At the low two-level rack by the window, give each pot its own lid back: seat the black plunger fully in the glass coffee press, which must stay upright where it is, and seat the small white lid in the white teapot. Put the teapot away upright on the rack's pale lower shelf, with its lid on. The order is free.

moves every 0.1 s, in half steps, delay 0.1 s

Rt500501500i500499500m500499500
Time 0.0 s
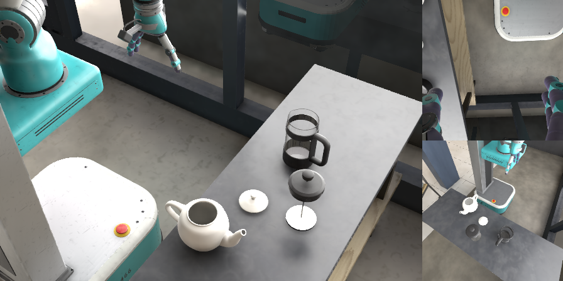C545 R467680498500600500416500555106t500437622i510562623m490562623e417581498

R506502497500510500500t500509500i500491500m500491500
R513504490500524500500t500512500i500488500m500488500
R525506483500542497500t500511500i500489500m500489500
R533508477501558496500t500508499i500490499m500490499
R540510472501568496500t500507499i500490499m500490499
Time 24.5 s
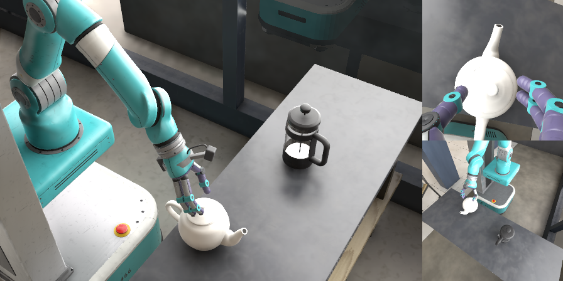C545 R493720430541587471471482406071t500457625i510542626m490542626e426633478

Rm500530480
Rt500486487i500516486m500516486
hold
hold
R496514501500506494500t500507506i500494505m500493506
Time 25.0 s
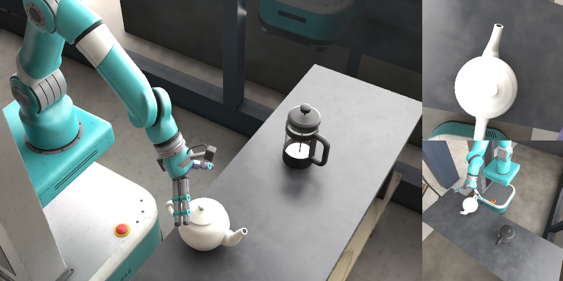C545 R493720430541587471471482406106t500407600i510591603m490592603e426633478

R492528506500512486500t500512510i500488509m500489508
R489544509501520479500i500488509
R487552510502524474500i500489507m500494503
R486556509504524473500t500496496i500495504m500498501
R486554509504522473500i500496503m500496503
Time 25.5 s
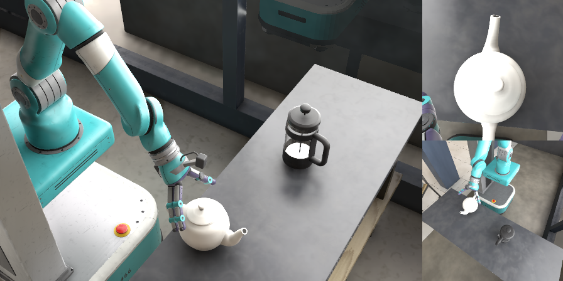C545 R491728431548581466457488410106t500423615i510580612m490580612e427634477

R497546503504520476500t500503502i500501500m500499500
R507536496502516480500t500504503i500498501m500496503
R515528490501510487500
R517522488i500498501
R513514493
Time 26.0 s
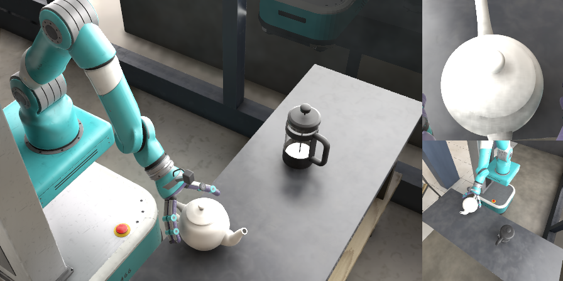C545 R491739431556572460443500418106t500423614i510576615m490577614e434640472

hold
hold
Rt500506504i500497503m500495504
Rt500507504i500496503m500494504
Rt500507504i500495503m500493504
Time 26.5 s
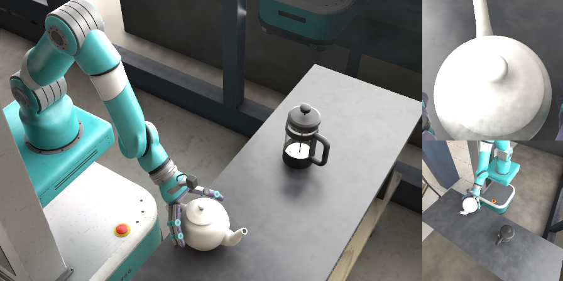C545 R493741430557572460442500418106t500426616i510575616m490574617e436641471

Rt500506503i500493504m500492504
hold
Rm500496503
Rt500502501i500496502m500496502
Rt500502502i500496503m500496502
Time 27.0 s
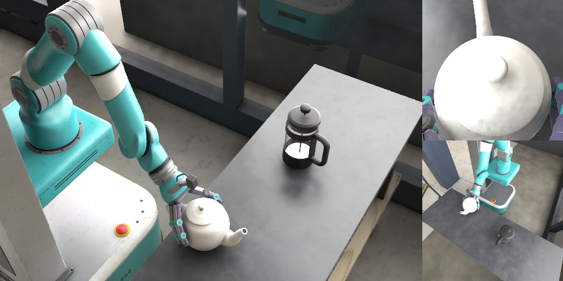C545 R493741430557572460442500418106t500433620i510567620m490566622e436641471

Rm500494501
Rt500503502i500496502
Rt500505501i500493501m500495500
Rt500505500m500501500
Rt500501500i500497500m500501500
